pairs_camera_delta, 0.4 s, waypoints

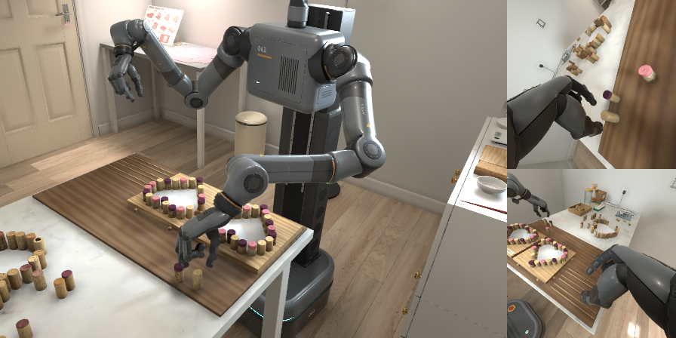R -399 -247 1292, 36 86 36, -40 49 -77, 21, tips 17 21 124, 26 73 125, 6 44 75, -13 40 67. L -124 206 850, -4 97 23, 96 -2 27, 21, tips 17 -20 124, 26 -72 125, 6 -43 75, -13 -41 67. Base. Camera 675, 6 -88 -47

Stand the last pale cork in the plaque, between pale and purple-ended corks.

R: position x=-28 y=-5 z=+22 rotation rx=-0.9 ry=+2.1 rz=-4.3 grip=+1 thumb thumb_x=+0 thumb_y=+0 thumb_z=+0 index index_x=+0 index_y=+0 index_z=+0 middle middle_x=+0 middle_y=+0 middle_z=+0 ring ring_x=+0 ring_y=+0 ring_z=-1 | L: position x=+0 y=+0 z=+0 grip=-1 thumb thumb_x=+0 thumb_y=+0 thumb_z=+0 index index_x=+0 index_y=+0 index_z=+0 middle middle_x=+0 middle_y=+0 middle_z=+0 ring ring_x=+0 ring_y=+0 ring_z=+0 | base forward=+0 left=+0 turn_left=+0.0
